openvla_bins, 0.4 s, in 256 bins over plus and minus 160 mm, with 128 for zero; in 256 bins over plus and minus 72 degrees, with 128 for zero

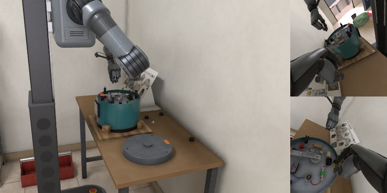R -71 -63 1457, -5 94 33, 12 -32 94, 1, tips 17 34 124, 25 58 125, 6 45 64, -14 43 57. L -212 -107 1741, -5 94 33, -52 -30 80, 22, tips 17 -28 123, 25 -66 124, 6 -66 124, -13 -41 67. Base. Camera 682, 5 -94 -33

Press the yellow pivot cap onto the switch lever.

60 126 132 128 129 128 0 128 128 128 128 128 128 128 128 128 128 128 128 128 128 128 128 128 128 59 128 128 128 128 128 128 128 128 128 128 128 128 128 128 128
